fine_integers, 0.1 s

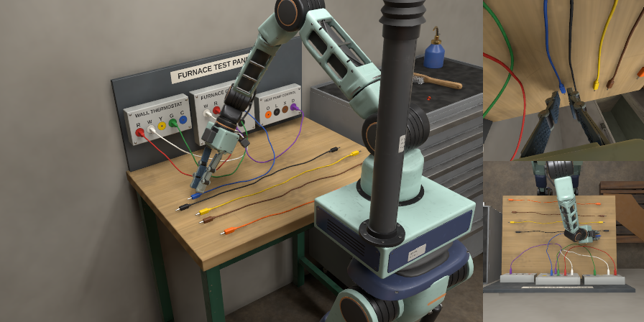R 519 262 42, -5 57 -82, -100 -7 0, 20. Base. Camera -622 742 785, 77 -42 -48, -51 -86 -6
51900,26230,4250,-19474,18127,6199,2049,0,0,0

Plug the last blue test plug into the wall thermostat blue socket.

51917,26172,4238,-19460,18134,6169,2343,-1,-3,0
